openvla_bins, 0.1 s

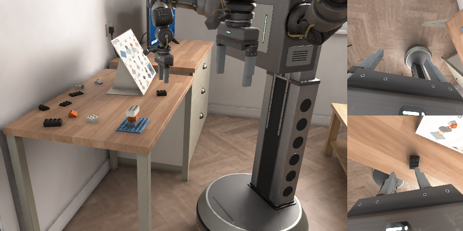R -48 -176 1469, -2 92 39, -45 -36 82, 50. L 150 -103 774, -2 92 40, -40 -37 84, 110. Base. Camera 516, 2 -92 -40

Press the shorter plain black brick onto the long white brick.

127 132 136 128 140 133 117 128 128 128 128 128 128 255 128 128 128
